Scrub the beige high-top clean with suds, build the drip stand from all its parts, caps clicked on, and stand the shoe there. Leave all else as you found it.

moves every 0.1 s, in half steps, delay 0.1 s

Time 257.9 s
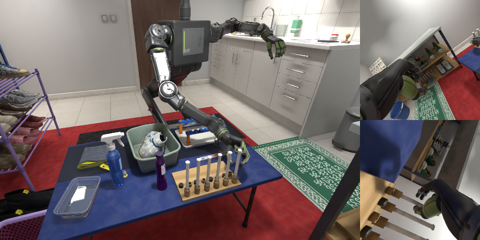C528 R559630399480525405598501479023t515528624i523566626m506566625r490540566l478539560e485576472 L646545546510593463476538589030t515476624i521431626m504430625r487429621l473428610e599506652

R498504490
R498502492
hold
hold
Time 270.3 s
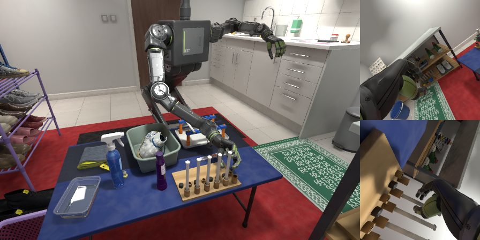C528 R549631395479526406598501479022t515528625i524565626m506566626r490541566l478539559e474577471 L646545546510593463476538589030t515476624i521431626m504430625r487429621l473428610e599506652

R498504492
hold
hold
hold
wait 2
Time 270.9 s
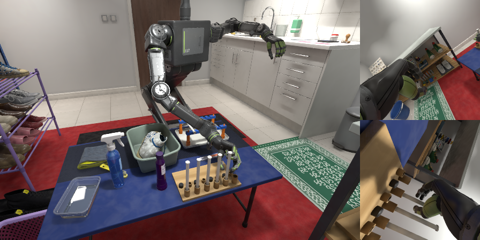C528 R548631393480526406598501479022t515528625i524565626m506566626r490541566l478539559e475577470 L646545546510593463476538589030t515476624i521431626m504430625r487429621l473428610e599506652

R498498502
hold
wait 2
Rt500507500i500494500m500494500
hold
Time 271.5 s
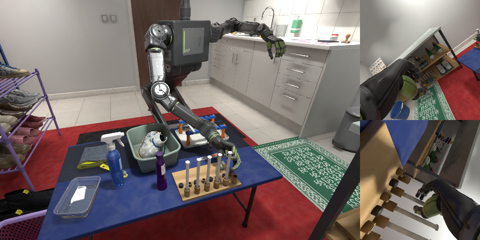C528 R548631393479526406598501479020t515529625i524564626m506564626r490541566l478539559e475577470 L646545546510593463476538589030t515476624i521431626m504430625r487429621l473428610e599506652

Rt500506500i500493500m500494500
Rt500506500i500493500m500494500
Rt500506500i500497500m500494500
Rt500501499i499499499m500496499
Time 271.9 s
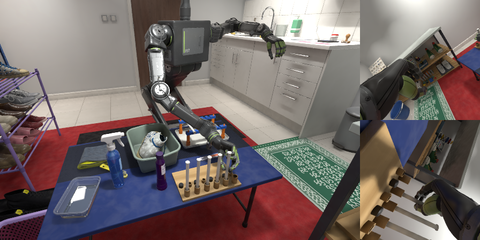C528 R548631393480526406598501479008t514534626i524558627m507557626r490541566l478539559e475577470 L646545546510593463476538589030t515476624i521431626m504430625r487429621l473428610e599506652

Rt501507497i499495498
Rt501511496i499493498m499497497r500500497l501500498
hold
Rt501510497r500500497l501500497
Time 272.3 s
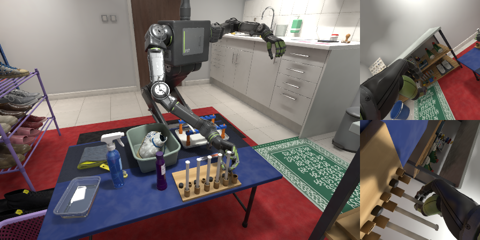C528 R548631393480526406598501479007t515535625i524557626m506557625r490541564l479539558e475577470 L646545546510593463476538589030t515476624i521431626m504430625r487429621l473428610e599506652

Rm500497499r500500497
Rl500500498
Rr500500497l500500498
R500494502
